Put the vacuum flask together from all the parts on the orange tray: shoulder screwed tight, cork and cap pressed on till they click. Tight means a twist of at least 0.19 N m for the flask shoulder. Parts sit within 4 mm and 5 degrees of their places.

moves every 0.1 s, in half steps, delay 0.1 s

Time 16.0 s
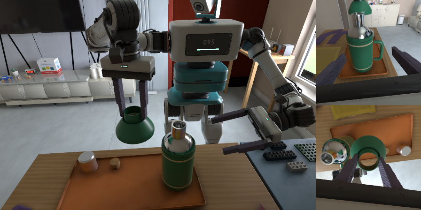C532 R484575360499600500402499519055e447530420 L547611364405531501498490600128e643604428

R535466522502494499500e512462505 L448564468486502491500
R516484510e507478505 L453544480489500491500
R504494502e501492502 L462526490493500495500
L480512499497500497500
R500500500 L494502500499498498500
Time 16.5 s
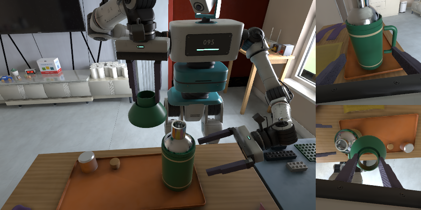C532 R490569364500600500401500515055e448525421 L535625358407537500500500600128e633604424

hold
hold
R524500494 L482504500
R550500488 L463508500
R568502483 L455508500
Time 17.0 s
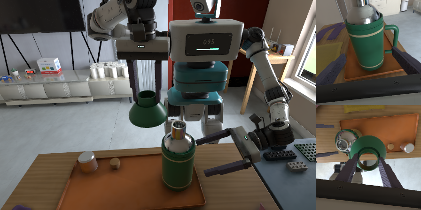C532 R494569363500600501401500515055e452524419 L532625358407537499499500600128e630604424

R575504482 L455510497
R572516482e550494472 L453508498
R563528484 L453508498
R546542489 L453508501
R527550492 L455508500
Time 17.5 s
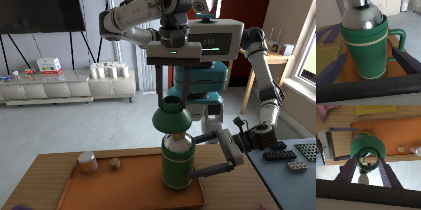C532 R512573359500600501401499515055e463525411 L519627358407537500499500600128e621603422

R511550498 L459510499
R503544500 L466508501500500500480
R500538500 L479502500
R500536500 L492500499
R500536500e494510500
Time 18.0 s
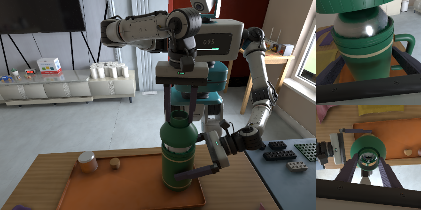C532 R515586358500600500401500515055e462531410 L511629358407537500499500600114e615602421

R500534500
R500528500
R500522500 L500502500500500500494
R500512500
hold
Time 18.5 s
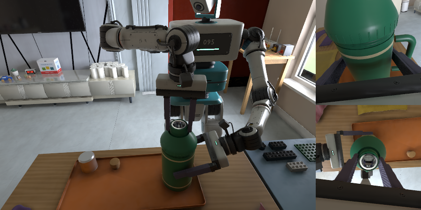C532 R515593358500600500401500515056e461533410 L511629358407537499499500600113e615602421

hold
hold
hold
R497508500500546500500
R497508500500594500500e500492503
R497508500500612500500e500490503
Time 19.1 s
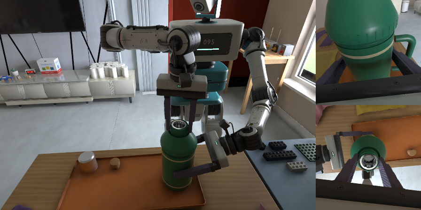C532 R515593358500600500407500537055e461532410 L511629358407537499499500600113e615603421

R497508500500612500500e500490503
R497508500500612500500e501490502
R497508500500614500500
R497508500500614500500
R497508500501612502500e503488503
